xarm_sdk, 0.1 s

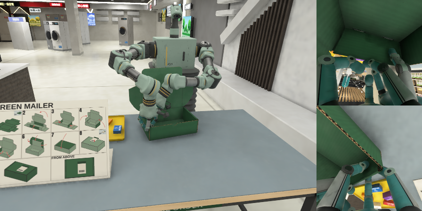R 559 -261 55, -19 -1 -98, 39 -92 -7, 9, tips 0 -9 147, -1 10 145, -17 7 143. L 503 -270 86, 10 -62 -77, 63 64 -43, 16, tips 0 -10 140, 16 -10 108, -16 -10 108. Base. Camera 1437 -387 553, -90 18 -39, 19 98 2
right.set_servo_cartesian([559.1, -260.6, 55.3, -176.1, 10.3, 23.6])
right.set_gripper_position(54)
right.move_thumb(0.0, -8.7, 147.5)
right.move_index(-1.1, 10.4, 145.0)
right.move_middle(-17.0, 6.6, 142.6)
left.set_servo_cartesian([502.7, -269.5, 86.2, -150.8, 27.4, 149.9])
left.set_gripper_position(95)
left.move_thumb(0.0, -10.1, 140.3)
left.move_index(16.4, -9.5, 108.3)
left.move_middle(-16.0, -9.5, 108.3)
base.move(0.0, 0.0, 0.0)

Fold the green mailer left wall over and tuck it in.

right.set_servo_cartesian([560.8, -258.6, 59.6, -175.9, 10.2, 23.6])
right.set_gripper_position(82)
right.move_thumb(-1.0, 17.6, 130.0)
right.move_index(-1.7, -14.3, 137.2)
right.move_middle(-13.2, -2.8, 138.6)
left.set_servo_cartesian([498.5, -269.3, 59.8, -151.2, 26.0, 149.8])
left.set_gripper_position(175)
left.move_thumb(0.0, 30.4, 156.4)
left.move_index(16.4, -9.5, 107.8)
left.move_middle(-16.1, -9.6, 108.3)
